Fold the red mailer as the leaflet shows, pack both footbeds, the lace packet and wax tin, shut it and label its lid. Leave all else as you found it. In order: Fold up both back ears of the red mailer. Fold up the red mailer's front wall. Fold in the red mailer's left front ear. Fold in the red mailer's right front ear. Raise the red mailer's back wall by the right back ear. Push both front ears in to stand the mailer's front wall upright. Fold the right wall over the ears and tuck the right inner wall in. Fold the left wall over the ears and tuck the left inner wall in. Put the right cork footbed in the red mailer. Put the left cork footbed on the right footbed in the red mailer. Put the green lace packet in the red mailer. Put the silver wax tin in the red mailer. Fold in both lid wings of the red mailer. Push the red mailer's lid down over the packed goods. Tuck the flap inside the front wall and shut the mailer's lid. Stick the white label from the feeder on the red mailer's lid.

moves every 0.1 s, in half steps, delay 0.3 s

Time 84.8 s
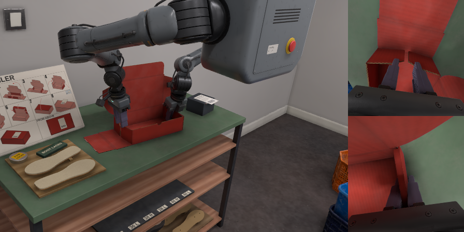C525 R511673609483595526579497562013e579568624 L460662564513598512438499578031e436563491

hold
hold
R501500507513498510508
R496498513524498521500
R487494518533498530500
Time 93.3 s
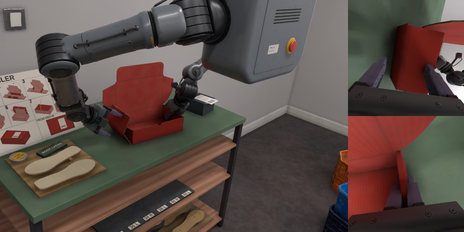C525 R508672611467583545579499561012e582569624 L453658556552554566544417534080e432563457

L536508535510498487492
L543510542503498494500
L533506535489498514494
L517502525476498533500e486464528
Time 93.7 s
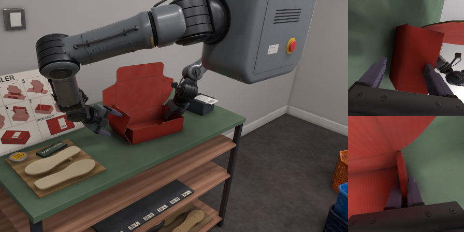C525 R508672611467583545579499561012e582569624 L454658557553552567542415532080e432564458

L513500518471498541497e483454537
L511502514469496545500e488458547
L509508511468496547500
L506508508468498547500
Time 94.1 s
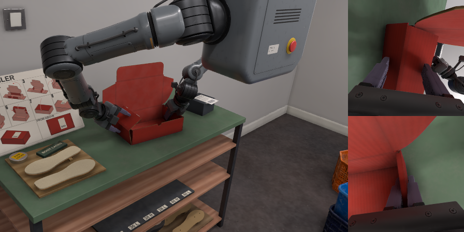C525 R508672611467583545579499561012e582569624 L462659565548560564549421538070e432564464

L506508511469498548500
L499518513475496545500
L487534516482496538487
L473550507480498534500
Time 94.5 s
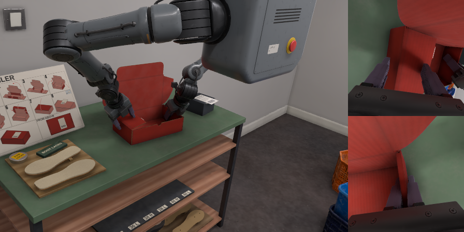C525 R508672611467583545579499561012e582569624 L464660568521586547570453554067e430556477

L467558496478498534472
L477548483482498527500
L497528475489500514467e514510525
L505516472493500507500e506502511
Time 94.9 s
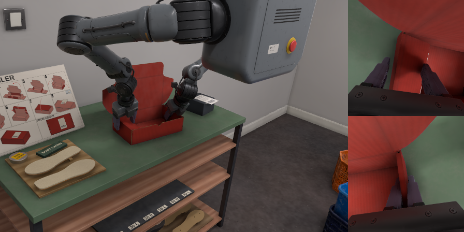C525 R508672611467583545579499561012e582569624 L461667571493594532578485560067e435557495

L498512473
L496512476493500504491
L496512479492502506490
L497510480492502506490
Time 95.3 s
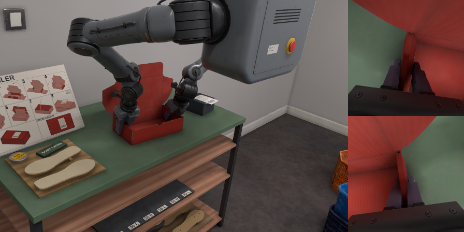C525 R508672611466583544578499562012e581569624 L459672569481595525579500562027e439560502

L497510480492502506490
L500510483492502506490
L500508483490502507491
L501508484490502507492
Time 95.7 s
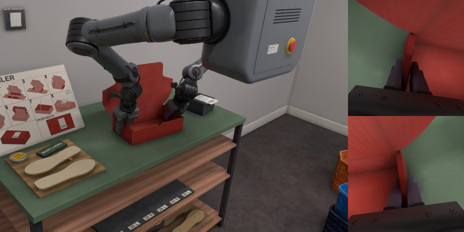C525 R508672611466583544578499562012e581569624 L459672568481595526579499562020e438559501

L503508486492502506492
L503508486493502504493
hold
hold
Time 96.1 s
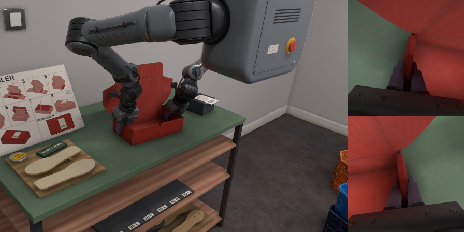C525 R508672611466583544578499563012e581569624 L459672568481595525578500562015e438559501

hold
hold
hold
hold
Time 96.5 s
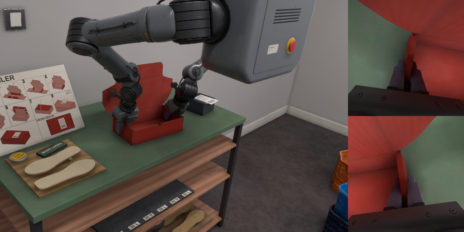C525 R508672611466583544578499563012e581569624 L458672568480595524578500562014e438559501

L504508490
hold
L503508494501502504508
L499506501516504513500
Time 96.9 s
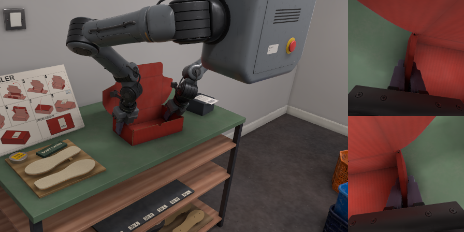C525 R508672611466583544578499563012e581569624 L458672567479595523578502562013e439559502

L492504509530504521500
L490502513535502524508
L492502511530502521508e496516479
L496506504516502510500e498518482
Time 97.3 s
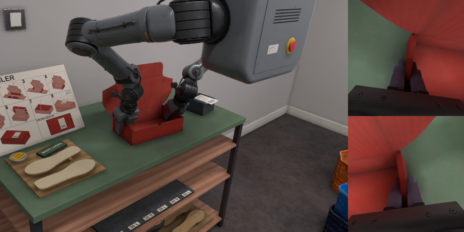C525 R508672611466583544578499562012e581569624 L458672568475592530579501562013e438560501

L499510499
hold
hold
L500520497
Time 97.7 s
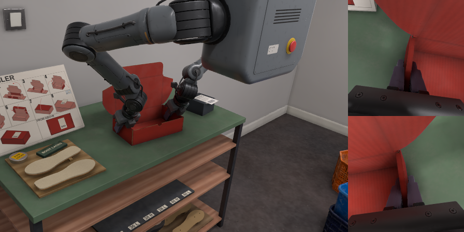C525 R508672611466583544579499562012e582569624 L456671570465583544579500562014e437562496

L500530497
L500538497
L499542499
L499540499
L497534500
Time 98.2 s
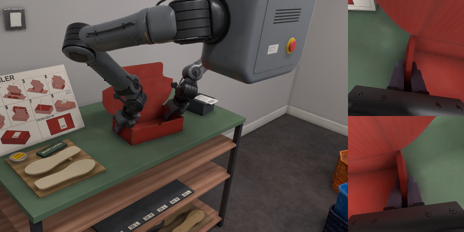C525 R508672611466583544579499562012e582569624 L456672570466583544579500562014e437563496

L497522500
L496510501
L496508501
hold
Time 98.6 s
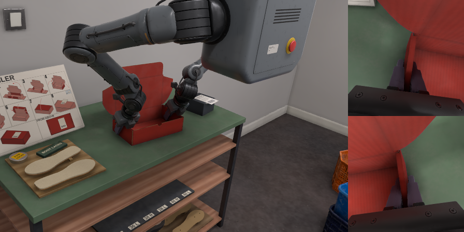C525 R508672611466583544579499562012e582569624 L457673570468585541579500562014e438564496

L496508501510502507500
hold
R504510501506504500511 L497508500510502507510
R504506501 L497502500
R504496501506504500525 L497494500510502507524
